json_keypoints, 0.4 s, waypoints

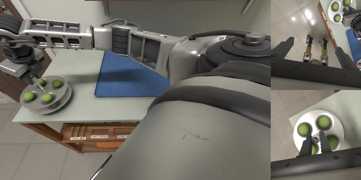R 591 -51 152, 38 19 -91, 44 -90 0, 20. L 461 108 434, 0 0 -100, 0 -100 0, 110. Base. Head -51 52. Camera 87 -58 480, 39 -48 -79, -78 -63 0
{"right": {"points": [546.2, -73.0, 260.6, 582.6, -32.7, 151.8, 600.4, -68.5, 151.8]}, "left": {"points": [461.0, 107.8, 553.6, 461.1, 42.8, 433.6, 461.1, 172.8, 433.6]}, "base": [0.0, 0.0, 0.000], "head": [-0.890, 0.908]}

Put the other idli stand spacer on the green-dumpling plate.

{"right": {"points": [545.3, -73.7, 222.6, 586.9, -41.7, 114.3, 595.8, -59.6, 114.2]}, "head": [-0.893, 0.906]}
